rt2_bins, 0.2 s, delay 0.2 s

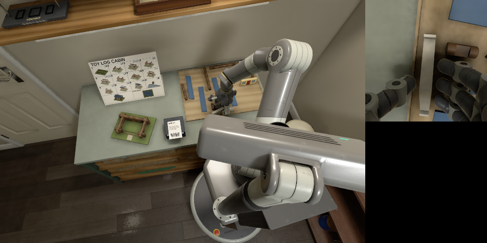R 486 -72 50, -6 0 -100, 100 -5 -6, 30, tips 0 -28 176, 30 25 178, 0 25 178, -30 25 178. Base. Camera -70 266 1137, 45 -6 -89, -27 -96 -7

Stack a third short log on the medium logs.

0 127 128 128 128 128 128 208 128 130 128 128 127 128 128 127 128 128 127 128 128 128 128
